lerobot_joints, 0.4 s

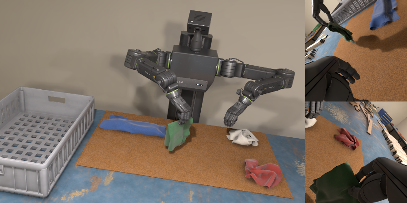R joints 104 24 -102 69 119 -55 -25, 621 -37 168, 0 0 -100, 44 90 0, 0, tips 14 38 103, 18 51 104, 2 45 106, -11 43 102, -24 44 92. L joints 103 74 -103 124 93 -51 -1, 445 212 107, 0 -1 -100, -64 77 0, 41, tips 13 -13 105, 18 -65 105, 4 -66 105, -10 -66 102, -23 -68 92. Torso joints 619. Base. Camera 1856 -92 807, -91 -6 -41, -11 99 10
{"right_j1.pos": 104.4, "right_j2.pos": 24.1, "right_j3.pos": -101.7, "right_j4.pos": 68.7, "right_j5.pos": 119.2, "right_j6.pos": -55.1, "right_j7.pos": -25.4, "right_grip.pos": 0, "right_thumb_x.pos": 14.4, "right_thumb_y.pos": 37.6, "right_thumb_z.pos": 103.1, "right_index_x.pos": 17.7, "right_index_y.pos": 50.6, "right_index_z.pos": 104.5, "right_middle_x.pos": 1.7, "right_middle_y.pos": 44.7, "right_middle_z.pos": 105.7, "right_ring_x.pos": -10.6, "right_ring_y.pos": 42.6, "right_ring_z.pos": 102.3, "right_little_x.pos": -23.5, "right_little_y.pos": 44.2, "right_little_z.pos": 91.9, "left_j1.pos": 103.3, "left_j2.pos": 74.2, "left_j3.pos": -102.8, "left_j4.pos": 124.4, "left_j5.pos": 93.4, "left_j6.pos": -50.7, "left_j7.pos": -0.7, "left_grip.pos": 50, "left_thumb_x.pos": 12.7, "left_thumb_y.pos": -12.6, "left_thumb_z.pos": 104.6, "left_index_x.pos": 17.7, "left_index_y.pos": -65.4, "left_index_z.pos": 105.4, "left_middle_x.pos": 3.7, "left_middle_y.pos": -65.9, "left_middle_z.pos": 104.9, "left_ring_x.pos": -10.5, "left_ring_y.pos": -66.3, "left_ring_z.pos": 102.3, "left_little_x.pos": -22.9, "left_little_y.pos": -67.6, "left_little_z.pos": 91.6, "t1.pos": 618.7, "forward.pos": 0.0, "left.pos": 0.0, "turn_left.pos": 0.0}

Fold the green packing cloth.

{"right_j1.pos": 106.9, "right_j2.pos": 29.3, "right_j3.pos": -105.2, "right_j4.pos": 70.9, "right_j5.pos": 113.9, "right_j6.pos": -52.3, "right_j7.pos": -13.8, "right_grip.pos": 0, "right_thumb_x.pos": 15.4, "right_thumb_y.pos": 59.2, "right_thumb_z.pos": 91.3, "right_index_x.pos": 16.8, "right_index_y.pos": 40.2, "right_index_z.pos": 100.9, "right_middle_x.pos": 4.4, "right_middle_y.pos": 36.0, "right_middle_z.pos": 101.3, "right_ring_x.pos": -10.6, "right_ring_y.pos": 43.2, "right_ring_z.pos": 102.3, "right_little_x.pos": -23.6, "right_little_y.pos": 44.9, "right_little_z.pos": 91.9, "left_j1.pos": 103.3, "left_j2.pos": 74.2, "left_j3.pos": -102.8, "left_j4.pos": 124.4, "left_j5.pos": 93.4, "left_j6.pos": -50.7, "left_j7.pos": -0.6, "left_grip.pos": 50, "left_thumb_x.pos": 12.8, "left_thumb_y.pos": -12.6, "left_thumb_z.pos": 104.6, "left_index_x.pos": 17.7, "left_index_y.pos": -65.3, "left_index_z.pos": 105.4, "left_middle_x.pos": 3.3, "left_middle_y.pos": -66.4, "left_middle_z.pos": 105.5, "left_ring_x.pos": -10.5, "left_ring_y.pos": -66.2, "left_ring_z.pos": 102.3, "left_little_x.pos": -23.2, "left_little_y.pos": -68.0, "left_little_z.pos": 91.7, "t1.pos": 618.8, "forward.pos": 0.0, "left.pos": 0.0, "turn_left.pos": 0.0}
